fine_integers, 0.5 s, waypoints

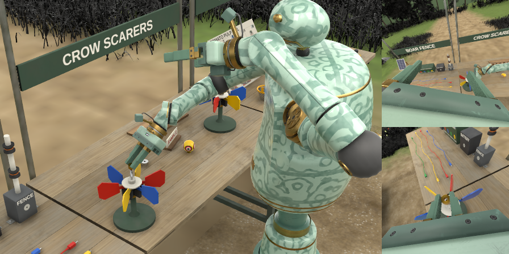R 539 -46 234, 59 49 -64, 64 -77 0, 21. L 348 257 736, 84 -45 -32, -55 -73 -42, 110. Base. Camera 299 1385 1221, 3 -86 -51, -100 -3 0
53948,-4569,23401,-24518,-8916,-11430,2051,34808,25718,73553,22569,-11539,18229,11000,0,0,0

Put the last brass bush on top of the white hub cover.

53948,-4569,22001,-24513,-8855,-11487,0,34772,25662,73527,22599,-11596,18227,11000,-60,35,4
